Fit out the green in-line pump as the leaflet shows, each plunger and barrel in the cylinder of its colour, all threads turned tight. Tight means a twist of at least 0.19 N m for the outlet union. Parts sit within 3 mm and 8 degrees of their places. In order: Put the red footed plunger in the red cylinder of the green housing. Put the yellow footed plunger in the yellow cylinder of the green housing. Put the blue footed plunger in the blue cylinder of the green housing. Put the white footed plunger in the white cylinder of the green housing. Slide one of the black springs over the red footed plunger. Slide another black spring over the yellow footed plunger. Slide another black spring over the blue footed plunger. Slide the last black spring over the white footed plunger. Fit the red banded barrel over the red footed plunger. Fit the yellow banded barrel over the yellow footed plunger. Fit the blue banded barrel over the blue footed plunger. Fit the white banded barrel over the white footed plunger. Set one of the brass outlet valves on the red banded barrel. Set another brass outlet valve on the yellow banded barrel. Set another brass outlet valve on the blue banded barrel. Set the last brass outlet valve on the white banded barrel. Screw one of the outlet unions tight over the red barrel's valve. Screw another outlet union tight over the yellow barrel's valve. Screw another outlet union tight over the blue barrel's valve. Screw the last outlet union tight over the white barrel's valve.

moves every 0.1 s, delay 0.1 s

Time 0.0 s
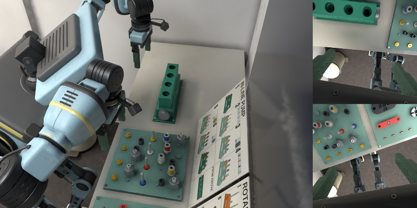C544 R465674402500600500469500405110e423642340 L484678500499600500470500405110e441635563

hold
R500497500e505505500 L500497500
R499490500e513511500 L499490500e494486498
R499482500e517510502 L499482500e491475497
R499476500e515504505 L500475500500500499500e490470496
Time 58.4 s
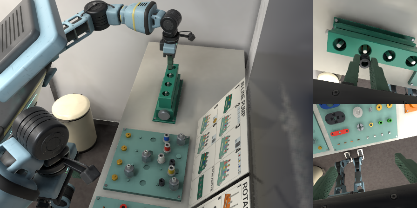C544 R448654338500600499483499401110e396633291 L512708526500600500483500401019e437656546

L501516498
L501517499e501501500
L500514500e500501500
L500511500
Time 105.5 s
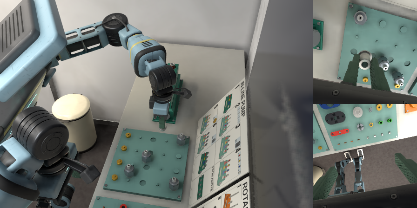C544 R448654338500600499483499401110e396633291 L501714448500600499483499401021e459652514

L505486552e482496534
L505489553e480496531
L505490553e480497529
L505492552
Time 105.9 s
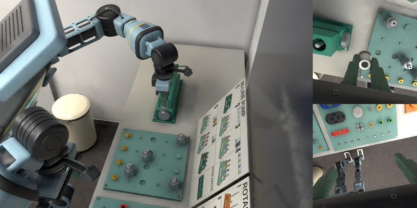C544 R448654338500600499483499401110e396633291 L504708471500600500483500401021e451651529

L505492548
L503494539
L502496527
L502498514
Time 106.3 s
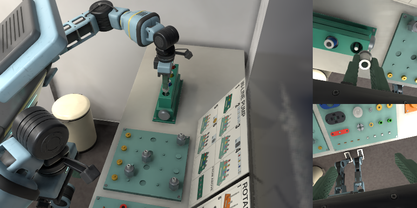C544 R448654338500600499483499401110e397633291 L505705492500600500483500401021e444652539

L501499504
hold
hold
hold
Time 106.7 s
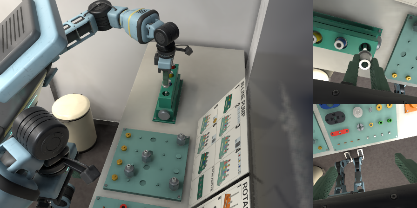C544 R448654338500600499483499401110e397633291 L506705495500600500483500401021e442652540

hold
L501510500
L501519500
L500520500
L501514500
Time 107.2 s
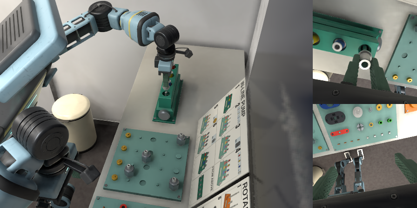C544 R448654338500600499483499401110e397633291 L506709495500600500483500401021e443654540

L500514500e501501500
L500516500
L500516500
L500515500
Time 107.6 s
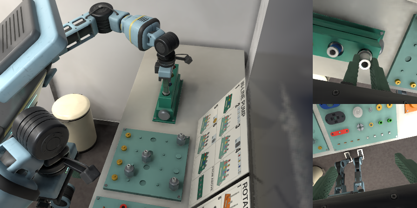C544 R448654338500600499483499401110e397633291 L506715495500600500483500401021e443655540

L500508500
L500503500500500500513
hold
hold
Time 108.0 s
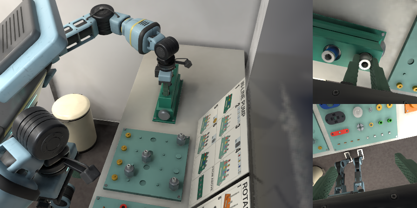C544 R448654338500600499483499401110e397633291 L506720495500600500483500401023e443657540

hold
hold
hold
L500488500
L498478498500500500503
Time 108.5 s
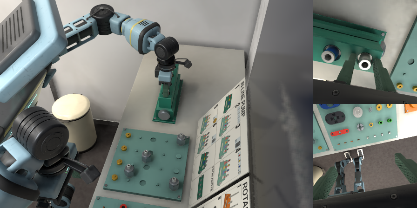C544 R448654338500600499483499401110e397633291 L506719495500600500483500401034e443657540

L487479488
L474489477
L467500470e497497503
L464510468e499498502
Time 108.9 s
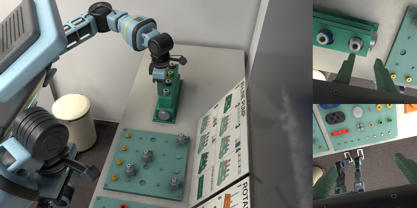C544 R448654338500600499483499401110e397633291 L499712489500600500483500401037e442655541

L464517468
L465519468
L465520469
L465520469
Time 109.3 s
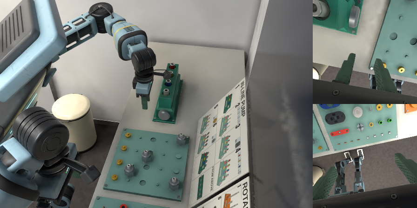C544 R448654338500600499483499401110e396633291 L483719475500600500483500401037e442655541

L467520470e511504488
L470518472500500500500e512502486
L476514478e510501488
L483510485e508503489
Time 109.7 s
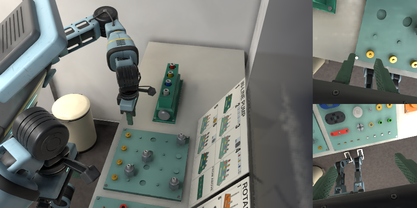C544 R448654338500600499483499401110e397633291 L469727462500600500483500401037e447657536

L491506492
hold
hold
hold
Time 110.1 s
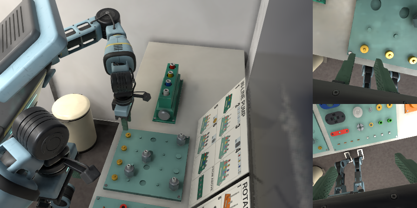C544 R448654338500600499483499401110e396633291 L466729459500600500483500401037e449658533

L500512500
L501525500
L501532501
L501532501
